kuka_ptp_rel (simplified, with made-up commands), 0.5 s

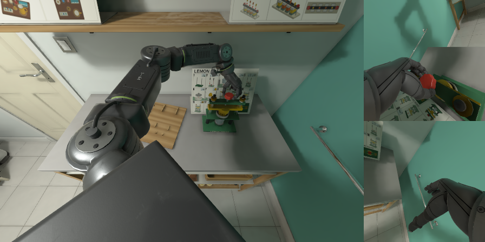R joints 132 57 -118 115 -98 67 -122, 520 -230 406, 0 0 -100, 100 0 0, 81, tips 13 -10 103, 18 89 104, 3 90 105, -11 90 102, -24 88 86. L joints 91 46 -97 64 126 -65 -64, 609 254 253, 0 1 -100, -30 95 1, 37, tips 15 -15 105, 20 -64 105, 5 -65 105, -8 -34 50, -18 -33 45. Torso joints 820. Base. Head 48 52. Camera 104 55 663, 41 46 -79, 74 -67 0

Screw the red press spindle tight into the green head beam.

R: PTP_REL {A1 0.08, A2 0.15, A3 0.01, A4 0.08, A5 0.03, A6 0.04, A7 -0.07}
L: PTP_REL {A1 15.13, A2 8.32, A3 -20.90, A4 29.78, A5 -38.19, A6 29.13, A7 85.58}
L: GRIP(43.9)
L: SET_thumb({thumb_x 3.0, thumb_y 9.4, thumb_z 1.1})
L: SET_index({index_x -0.4, index_y -6.4, index_z 0.1})
L: SET_middle({middle_x 0.1, middle_y -7.5, middle_z 0.3})
L: SET_ring({ring_x 0.1, ring_y 0.1, ring_z 1.8})
